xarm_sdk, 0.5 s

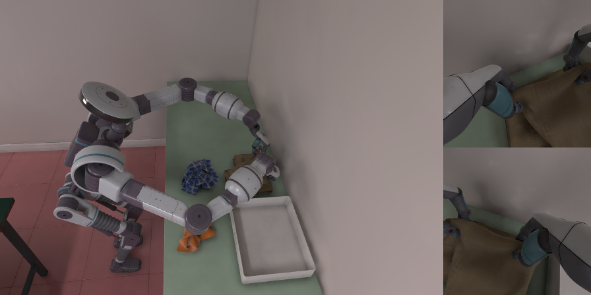R 913 -67 105, -28 33 -90, 96 1 -29, 4, tips 22 47 152, 30 72 154, 6 71 153. L 912 114 105, -29 -23 -93, -95 0 30, 3, tips 23 -47 152, 29 -71 154, 6 -70 154. Base. Camera 450 -1121 1371, 14 71 -69, 99 -13 6
right.set_servo_cartesian([912.9, -67.3, 105.2, -162.0, -18.7, 84.4])
right.set_gripper_position(27)
right.move_thumb(22.5, 47.1, 152.1)
right.move_index(29.6, 71.7, 153.7)
right.move_middle(5.6, 70.8, 153.5)
left.set_servo_cartesian([911.5, 113.9, 105.1, 162.1, -12.7, -86.1])
left.set_gripper_position(20)
left.move_thumb(22.5, -47.0, 152.2)
left.move_index(29.3, -70.7, 154.3)
left.move_middle(5.7, -69.6, 153.6)
base.move(0.0, 0.0, 0.0)

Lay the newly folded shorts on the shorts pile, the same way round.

right.set_servo_cartesian([921.6, -67.8, 95.8, -161.2, -18.5, 84.2])
right.set_gripper_position(0)
right.move_thumb(23.7, 67.4, 144.1)
right.move_index(29.5, 59.1, 148.8)
right.move_middle(6.1, 65.8, 150.9)
left.set_servo_cartesian([921.3, 113.5, 95.6, 161.6, -12.6, -86.0])
left.set_gripper_position(0)
left.move_thumb(24.1, -68.3, 143.9)
left.move_index(29.0, -54.9, 148.2)
left.move_middle(6.3, -64.1, 151.2)
base.move(0.1, 0.0, 0.0)
